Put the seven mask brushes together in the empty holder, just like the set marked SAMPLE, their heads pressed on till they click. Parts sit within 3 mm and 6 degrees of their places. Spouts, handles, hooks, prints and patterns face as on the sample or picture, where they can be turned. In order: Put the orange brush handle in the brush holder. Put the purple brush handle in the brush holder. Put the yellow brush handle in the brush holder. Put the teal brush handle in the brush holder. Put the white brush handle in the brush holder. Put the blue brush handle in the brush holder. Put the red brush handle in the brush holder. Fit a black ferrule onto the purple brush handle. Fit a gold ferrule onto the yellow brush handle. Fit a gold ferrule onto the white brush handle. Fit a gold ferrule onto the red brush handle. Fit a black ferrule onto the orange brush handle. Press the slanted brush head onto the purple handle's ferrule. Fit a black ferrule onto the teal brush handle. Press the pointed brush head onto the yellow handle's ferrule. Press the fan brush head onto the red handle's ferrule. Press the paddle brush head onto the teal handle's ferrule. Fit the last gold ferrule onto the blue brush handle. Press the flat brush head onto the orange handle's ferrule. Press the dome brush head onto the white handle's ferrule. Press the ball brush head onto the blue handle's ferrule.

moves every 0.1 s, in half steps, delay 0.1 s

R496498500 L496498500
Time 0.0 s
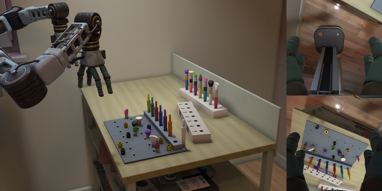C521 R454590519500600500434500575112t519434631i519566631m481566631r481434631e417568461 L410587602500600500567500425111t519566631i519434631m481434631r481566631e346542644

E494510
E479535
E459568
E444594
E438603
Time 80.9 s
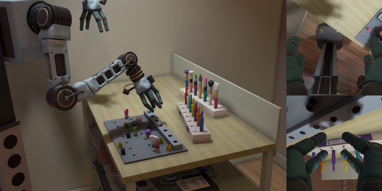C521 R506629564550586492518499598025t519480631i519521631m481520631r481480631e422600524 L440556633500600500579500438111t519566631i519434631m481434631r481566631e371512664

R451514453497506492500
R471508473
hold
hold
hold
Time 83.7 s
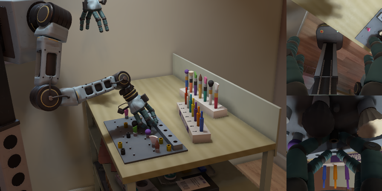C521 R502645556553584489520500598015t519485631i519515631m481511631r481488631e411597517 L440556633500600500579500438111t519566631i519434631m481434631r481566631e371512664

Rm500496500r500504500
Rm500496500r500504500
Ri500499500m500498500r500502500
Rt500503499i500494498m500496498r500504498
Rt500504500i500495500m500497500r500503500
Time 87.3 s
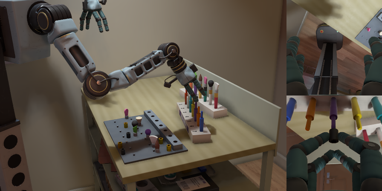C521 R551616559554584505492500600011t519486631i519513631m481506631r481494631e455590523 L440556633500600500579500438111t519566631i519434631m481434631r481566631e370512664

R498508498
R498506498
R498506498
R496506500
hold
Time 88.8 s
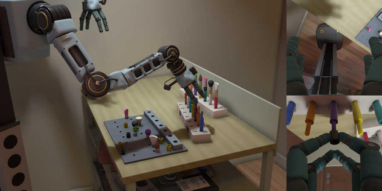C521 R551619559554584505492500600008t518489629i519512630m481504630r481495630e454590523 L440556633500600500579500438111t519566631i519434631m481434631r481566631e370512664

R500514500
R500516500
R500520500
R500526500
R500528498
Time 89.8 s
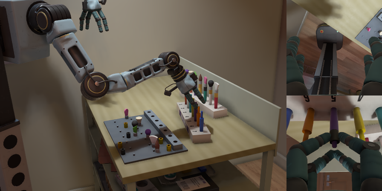C521 R551625559554584505492500600008t519489629i519512630m481504630r481495630e453591523 L440556633500600500579500438111t519566631i519434631m481434631r481566631e371512664

R498510500
R498506500
R498504498
hold
hold
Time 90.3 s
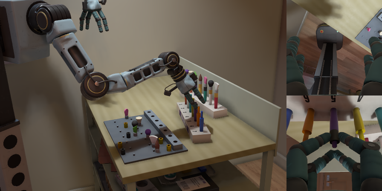C521 R551625559554584505492500600008t519489629i519512630m481504630r481495630e453591523 L440556634500600500579500438111t519566631i519434631m481434631r481566631e371512664

hold
R498498500
hold
Rt500528483i500455461
hold
hold
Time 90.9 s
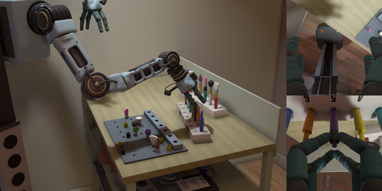C521 R551625559554584505492500600008t519488629i519512630m481504630r481495630e453591523 L440556633500600500579500438111t519566631i519434631m481434631r481566631e371512664

R496498500
Rm500459459r500541459
Rm500460459r500540459
R498498498
Rm500461459r500539459
Rt500517492i500471482m500476481r500524481
Rt500502499i500497499m500501499r500499499
R498498500t500498500i500502500m500507501r500493501
Rt500496500i500504500m500509501r500491501
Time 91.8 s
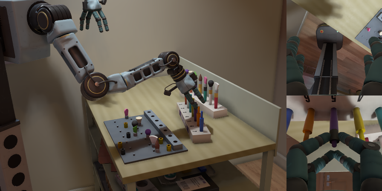C521 R551625559554584505492500600009t519488629i519513631m481505629r481495629e453591523 L440556633500600500579500438111t519566631i519434631m481434631r481566631e370512664

Rt500493500i500506500m500515501r500485501
Rt500491501i500507500m500514501r500486501
Rt500494501i500504500
Rt500499501m500505500r500496500
R498490500t500502501m500501500r500499500
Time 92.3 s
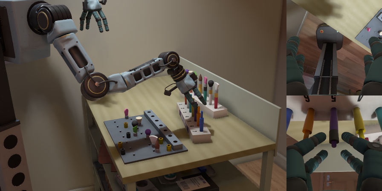C521 R551625559554584505492500600026t519478630i519520631m481521631r481479631e453591523 L440556633500600500579500438111t519566631i519434631m481434631r481566631e370512664

R498478498t500502501r500501500
R493462493500498500500m500499500
R484448480
R469454459500494502500m500499500r500501500
R453480435500490504500
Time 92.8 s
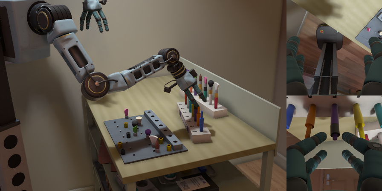C521 R550620558554584505491500600025t519480631i519521631m481522631r481478631e453590522 L440556634500600500579500438111t519566631i519434631m481434631r481566631e370512664

R438508416499488506500m500499500
R431526405499486506500m500499500r500501500
R429534401499486506500e419504445
R429538399499486506500e418500449
R429538399497486506500e418496453
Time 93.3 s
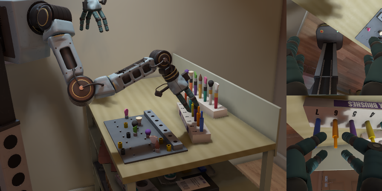C521 R539621543551586509483499599024t519480631i519521631m481521631r481479631e442591510 L440556633500600500579500438111t519566631i519434631m481434631r481566631e370512664

R429538399497486506500e421488454
R429538399497486506500e423484460
R431536403499486506500
R438532412499488506500
R448526429498490504500
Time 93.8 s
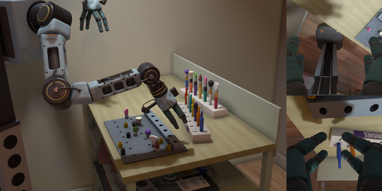C521 R525629523546588513473500596024t519480631i519521631m481521631r481479631e425589502 L440556633500600500579500438111t519566631i519434631m481434631r481566631e370512664

R462518450
R477510472498496502500
hold
hold
hold
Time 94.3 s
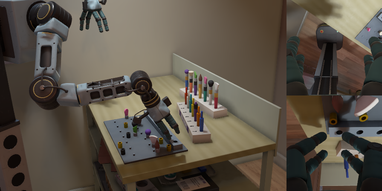C521 R519632514543589515469500595024t519480631i519521631m481521631r481479631e418586498 L440556633500600500579500438111t519566631i519434631m481434631r481566631e370512664

hold
R504512500
R508526501
R508542501
R506550501
R500550500
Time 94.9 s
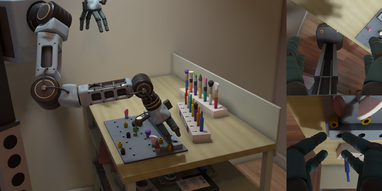C521 R520636514543589515468500595024t519480631i519520631m481521631r481479631e419587499 L440556633500600500579500438111t519566631i519434631m481434631r481566631e370512664

R498544500
R496528500
hold
hold
hold
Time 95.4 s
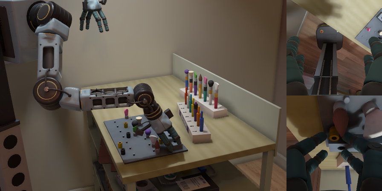C521 R520644514543589515468500595024t519480631i519521631m481521631r481479631e420588500 L440556633500600500579500438111t519566631i519434631m481434631r481566631e370512664

hold
Rt500505500i500496500m500496500r500504500
hold
Rt500505500i500496500m500496500r500504500
Rt500505500i500496500m500496500r500504500
Rt500505500i500496500m500496500r500504500
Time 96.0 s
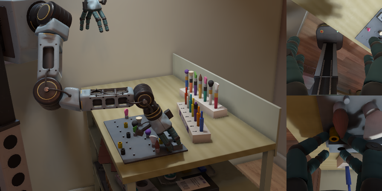C521 R520644514543589515468500595017t519485631i519517631m481517631r481483631e420588500 L440556633500600500579500438111t519566631i519434631m481434631r481566631e370512664

Rt500505500i500496500m500496500r500504500
Rt500500499i500501500m500496500r500504500
Rt500499499m500496500r500504500
Rm500496500r500504500
Rm500496500r500504500
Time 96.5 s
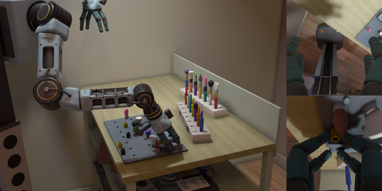C521 R520644514543589515468500595014t519487631i519517631m481512631r481488631e420588500 L440556633500600500579500438111t519566631i519434631m481434631r481566631e370512664

Rm500496500r500504500
Rm500496500r500504500
Ri500499500m500501500r500501500
Rt500504499i500493498m500496498r500505498
Rt500507498i500488496m500491496r500509496
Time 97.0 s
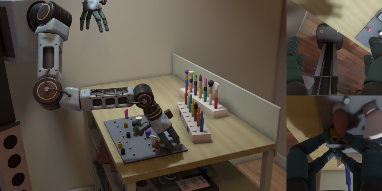C521 R520644514543589515468500595015t519486631i519517631m481508631r481493631e420588500 L440556633500600500579500438111t519566631i519434631m481434631r481566631e370512664

Rt500508497i500488495m500489495r500510495
Ri500489496
hold
R498492500
R498476500
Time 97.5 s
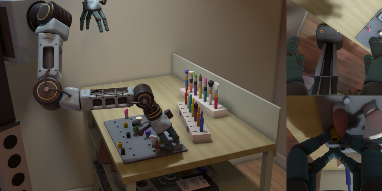C521 R520644514543589515468500595011t519488630i519515630m481506630r481495630e420588500 L440556633500600500579500438111t519566631i519434631m481434631r481566631e370512664

R498456500498502500500e502498496
R503438510
R510428521500504500500
R526432549500506500500
R539442576500508500500
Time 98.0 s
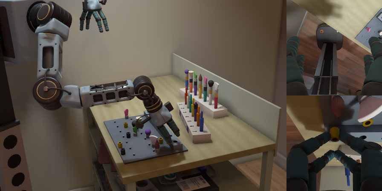C521 R521636515543589513469500595011t519488630i519515631m481506630r481495630e420588499 L440556633500600500579500438111t519566631i519434631m481434631r481566631e370512664

R549452597500510500500
R554456607500512498500e579516540
R556456610502514498500e584514547
R556456610502514498500e588510553
R556456608502512500500e591502556
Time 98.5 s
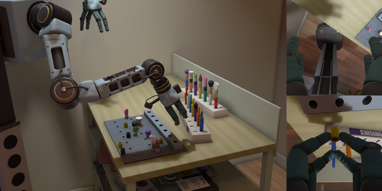C521 R530626533544589510476501597011t519488630i519515631m481506630r481495630e434590505 L440556633500600500579500438111t519566631i519434631m481434631r481566631e370512664

R554456609500512500500
R554456609500512500500
R554456609500512498500
R554458605500512498500
R551462599502512498500
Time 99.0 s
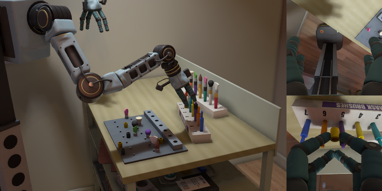C521 R542618554544589506485501599011t519488630i519515631m481506630r481495630e452589517 L440556633500600500579500438111t519566631i519434631m481434631r481566631e370512664

R541474582
R529490559502506498500
R514498535
R504500518500502500500
hold
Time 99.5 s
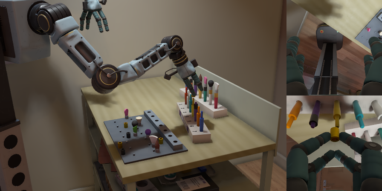C521 R550614570545589503491501600011t519488630i519515631m481506630r481495630e463586528 L440556634500600500579500438111t519566631i519434631m481434631r481566631e370512664

R498498502
hold
hold
R496502498502500500500
R496504496
R496506496
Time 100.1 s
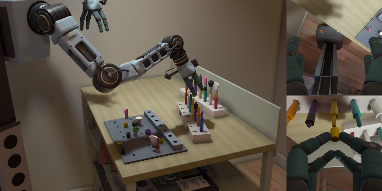C521 R551615571545589503492500600011t519488630i519515631m481506630r481495630e463586529 L440556633500600500579500438111t519566631i519434631m481434631r481566631e370512664

R496506498
R496506498
R498506498
R498506498
R498508498
